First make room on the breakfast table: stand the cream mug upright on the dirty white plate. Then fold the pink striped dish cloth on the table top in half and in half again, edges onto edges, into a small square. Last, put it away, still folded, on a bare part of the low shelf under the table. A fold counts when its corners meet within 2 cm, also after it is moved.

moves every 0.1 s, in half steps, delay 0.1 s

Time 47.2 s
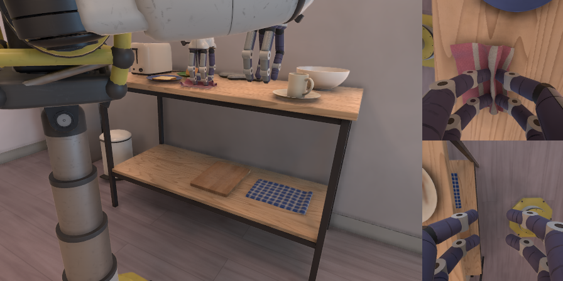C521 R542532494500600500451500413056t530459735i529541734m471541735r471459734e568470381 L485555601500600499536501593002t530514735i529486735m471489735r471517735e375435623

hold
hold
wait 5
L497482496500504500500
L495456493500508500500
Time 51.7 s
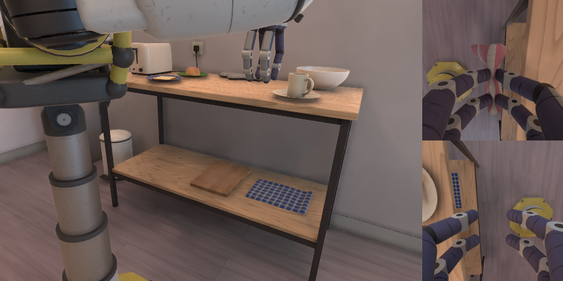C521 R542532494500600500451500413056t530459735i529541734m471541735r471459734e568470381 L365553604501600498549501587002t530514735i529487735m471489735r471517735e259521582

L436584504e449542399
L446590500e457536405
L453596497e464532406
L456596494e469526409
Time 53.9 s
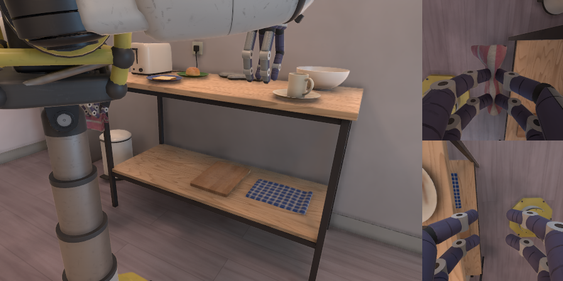C521 R542532494500600500451500413056t530459735i529541734m471541735r471459734e568470381 L340608608502600500544500590002t530514735i529487735m471489735r471516735e248548536

L491624513504492497500e530574439
L496638504503492499500e536580431
L504652493e544582428
L513656482e550582426
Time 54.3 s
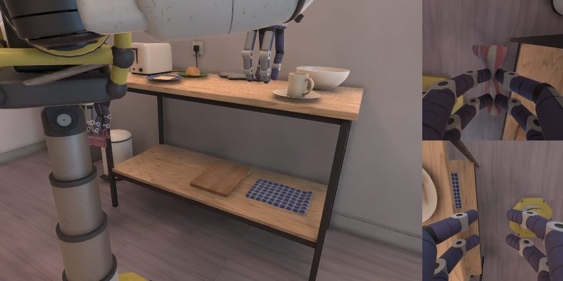C521 R542532494500600500451500413056t530459735i529541734m471541735r471459734e568469381 L339637609503600499540500592002t530514735i529487735m471489735r471517735e256564525

L522656469e554580426
L532650458504504502500e558574428
L542642451504506502500e560568433
L549628446504508502500e559560440
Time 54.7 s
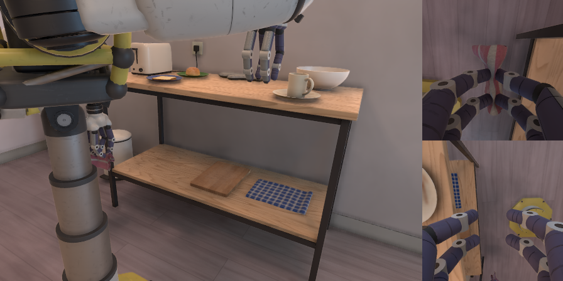C521 R542532494500600500451500413056t530459735i529541734m471541735r471459734e568469381 L345669602502600499542501591002t530514735i529487735m471489735r471517735e268580512

L550604449504510502500e552548448
L544582455504510502500e544538457
L536558467502506501500e533526469
L522536478501504498500e520516478
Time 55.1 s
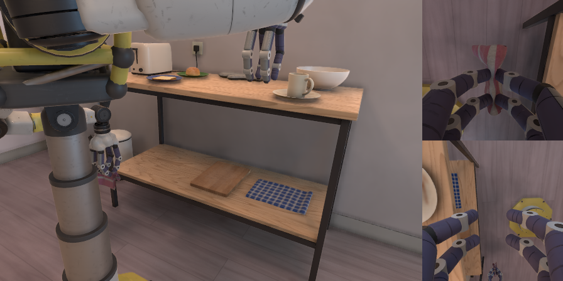C521 R542532494500600499451500413056t530459735i529541734m471541735r471459734e568470381 L354688592499600500548501588002t530514735i529487735m471489735r471516735e278589505

L512516490501502498500
L502504496
hold
hold
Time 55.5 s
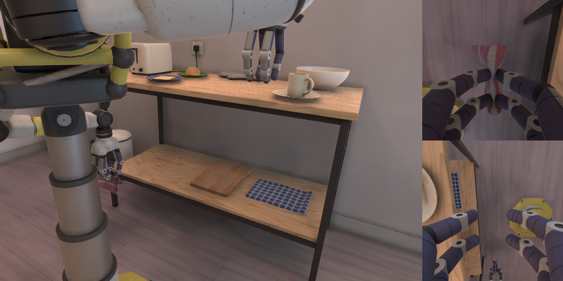C521 R542532494500600500451500413056t530459735i529541734m471541735r471459734e568470381 L356690591500600500548500588002t530514735i529487735m471489735r471516735e279590503

hold
hold
L515504519
L532508540
L548512561
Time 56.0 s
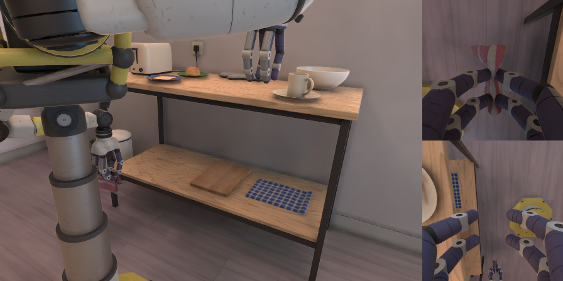C521 R542532494500600500451500413056t530459735i529541734m471541735r471459734e568470381 L358690593500600500548500588002t530514735i529487735m471489735r471516735e281591507

L559514574
L567516582e565538581
L568518583e551522596
L564520578e534504604
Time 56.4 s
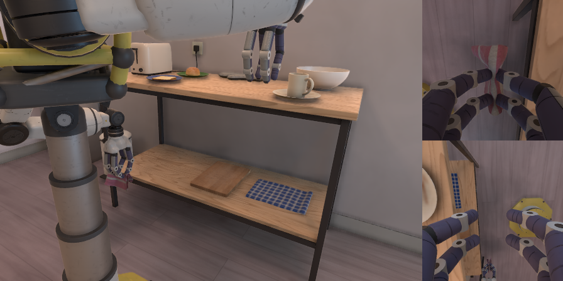C521 R542532494500600499451500413056t530459735i529541734m471541735r471459734e568469381 L370694609500600499548501588002t530514735i529487735m471489735r471516735e293598525

L561518579
L555512574e539502579
L549502573e525488586
L543498575e525484581
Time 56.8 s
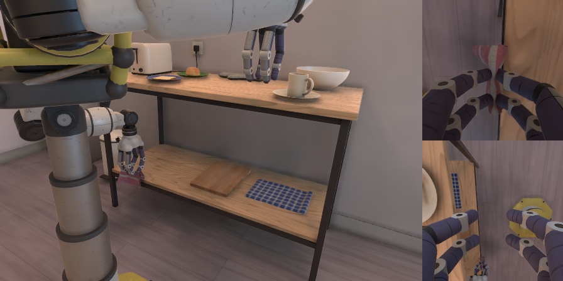C521 R542532494500600499451500413056t530459735i529541734m471541735r471459734e568469381 L382697625499600499548501588002t530514735i529487735m471489735r471516735e301598546

L542498574e538494563
L543498575502500496500e547502554
L544500573e552502552
L542500570e552500548
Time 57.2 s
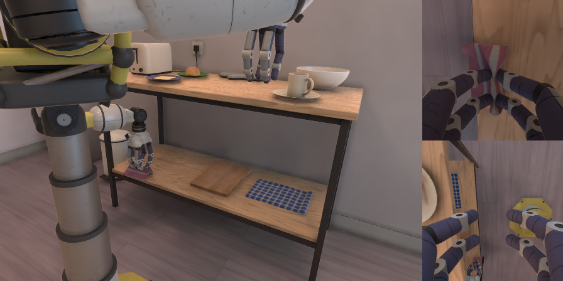C521 R542532494500600499451500413056t530459735i529541734m471541735r471459734e568470381 L391697641500600499548501588002t530514735i529487735m471489735r471516735e311597560

L541502567e552498544
L529512550e540498533
L518524531e517490529
L510532516e497486525
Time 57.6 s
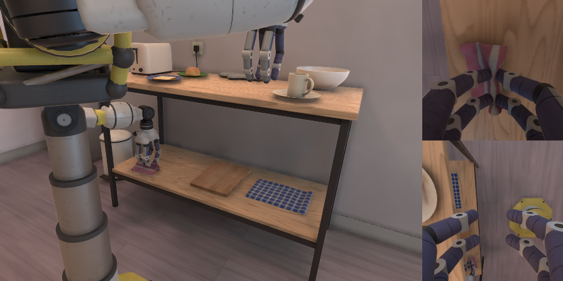C521 R542532494500600499451500413056t530459735i529541734m471541735r471459734e568469381 L399699653500600498548502588002t530514735i529487735m471489735r471516735e321596570

L506532510e495490515
L501530503
L501522498
L499514497
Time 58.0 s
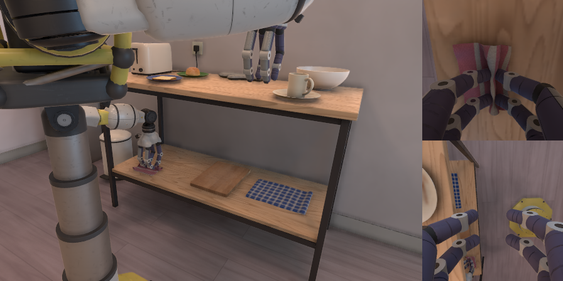C521 R542532494500600499451500413056t530459735i529541734m471541735r471459734e568470381 L400705656500600499548501588002t530514735i529487735m471489735r471516735e322595572

hold
hold
hold
L500500500
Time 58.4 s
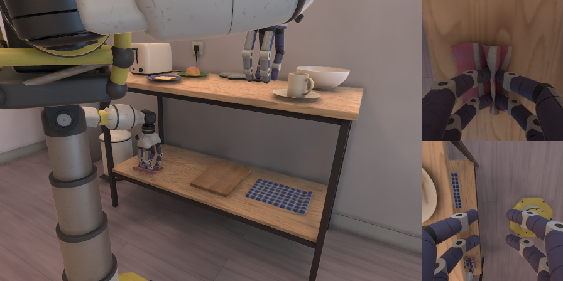C521 R542532494500600500451500413056t530459735i529541734m471541735r471459734e568470381 L400705656500600500548500588002t530514735i529487735m471489735r471516735e321595572

hold
hold
hold
hold
hold
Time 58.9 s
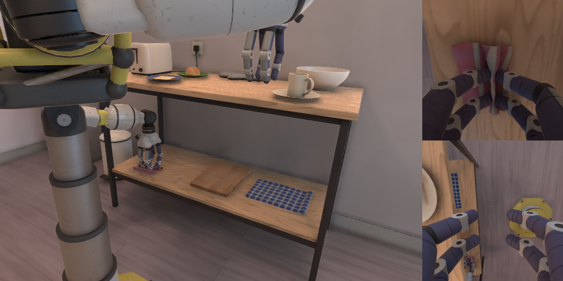C521 R542532494500600500451500413056t530459735i529541734m471541735r471459734e568470381 L400705656500600500548500588002t530514735i529487735m471489735r471517735e321595572

L499506497t500475488i500535482m500534482r500466483
L499508497500502500500t500488493i500520489m500519489r500479489
L499508497t500512498i500492497m500490497r500506497
Lt500528500i500472500m500470500r500525500
Lt500529501i500467501m500466501r500529501
Lt499528502i500467502m500467502r500530502
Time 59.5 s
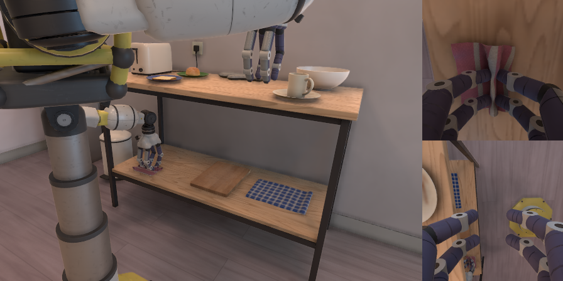C521 R542532494500600500451500413056t530459735i529541734m471541735r471459734e568470381 L400706655500600500549500587031t530530733i529474733m471474733r471528733e321595572

Lt499517500i500477500m500478500r500520500
Lt499513501i500484501m500484501r500515501
Lt500506501i500494501m500494501r500505501
L500500500t501491499i500515498m500515498r500485498
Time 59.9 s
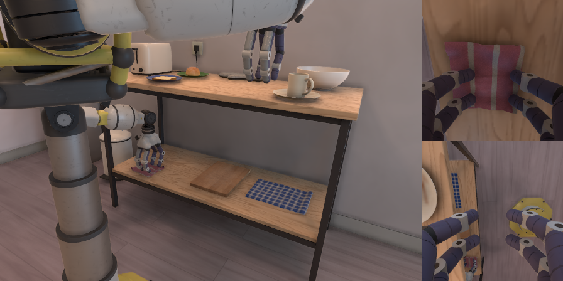C521 R542532494500600500451500413056t530459735i529541734m471541735r471459734e568470381 L400706655500600500549500587074t529549734i529449733m471449734r471550734e321595572

L500482500t501480496i500530494m500531494r500470494
L499458497t500475494i500537490m500538490r500463490
L492430485t500481495i500526493m500526493r500474493e464488496
L482424469t500513504i500481506m500481506r500519506e452488485
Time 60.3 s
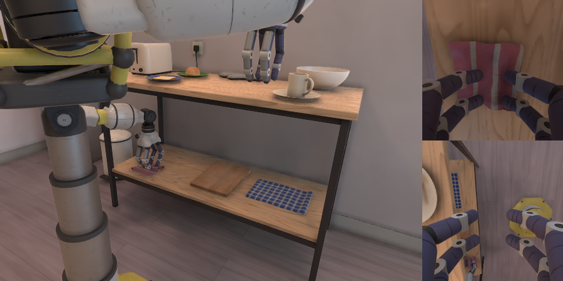C521 R542532494500600500451500413056t530459735i529541734m471541735r471459734e568470381 L399700655500600501549499587021t530527729i529480727m471481727r471519727e316593572

L467444441r500528509e436490466
L454470417t500518505e429494449
L448490407e428496438
L446490406e427492435
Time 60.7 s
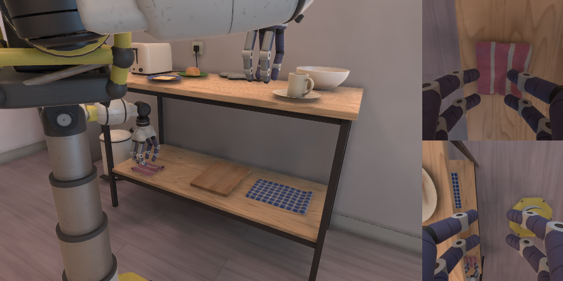C521 R542532494500600500451500413056t530459735i529541734m471541735r471459734e568470381 L392689641501600502549498587060t530543734i529458734m471458734r471542734e301592561

L449490408e434490439
L452490412e441488440
L460494427
L472496453
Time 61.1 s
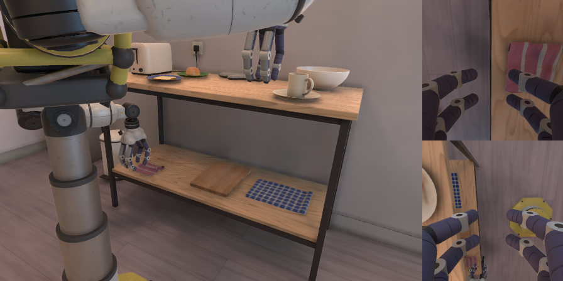C521 R542532494500600500451500413056t530459735i529541734m471541735r471459734e568470381 L382687622501600502549498587062t530544734i529456734m471457734r471543735e288589547

L486498475
L495500491
hold
hold
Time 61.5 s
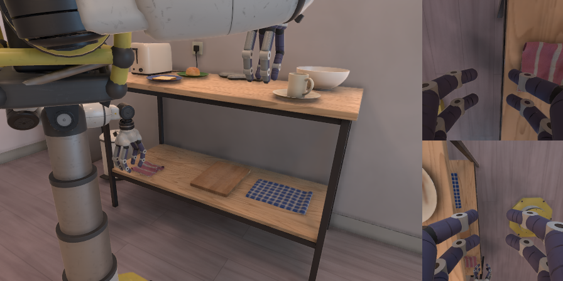C521 R542532494500600500451500413056t530459735i529541734m471541735r471459734e568470381 L379687618501600500549499587062t530544734i529456734m471457734r471543735e286588545

hold
hold
hold
hold
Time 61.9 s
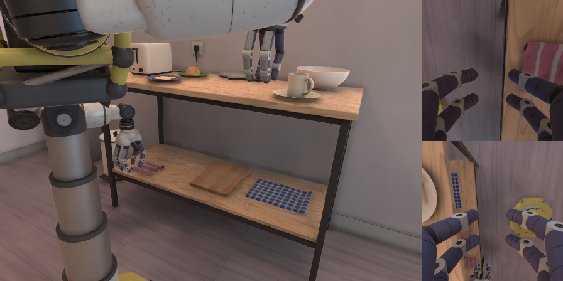C521 R542532494500600500451500413056t530459735i529541734m471541735r471459734e568470381 L379687618500600500549500587062t530544734i529456734m471457734r471543735e286588546

hold
hold
hold
hold
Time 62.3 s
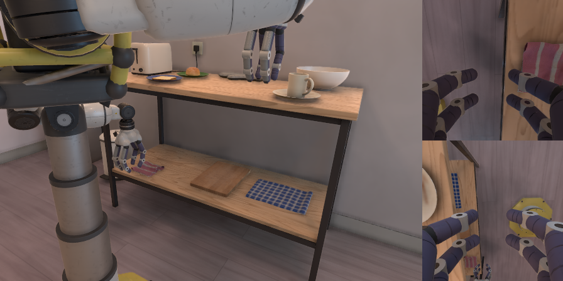C521 R542532494500600500451500413056t530459735i529541734m471541735r471459734e568470381 L379687618500600500549500587062t530544734i529456734m471457734r471543735e286589546

hold
hold
hold
hold
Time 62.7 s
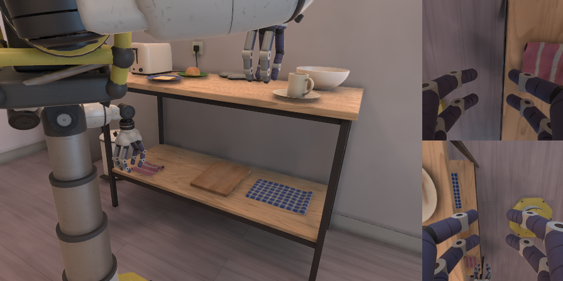C521 R542532494500600500451500413056t530459735i529541734m471541735r471459734e568470381 L379687618500600500549500587062t530544734i529456734m471457734r471543735e286589546

done
